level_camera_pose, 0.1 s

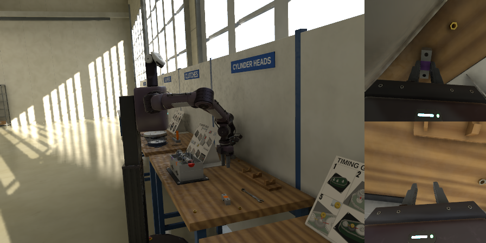R 234 489 1539, 0 100 0, 48 0 -88, 38. L 340 548 1974, 0 100 0, -57 0 -82, 22. Base. Camera 579, -1 13 99, 100 6 0
R559622635500600500548500412038 L585637743500600500443500418022 B500500500

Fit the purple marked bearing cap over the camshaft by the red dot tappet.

L585637743500600500443500418010
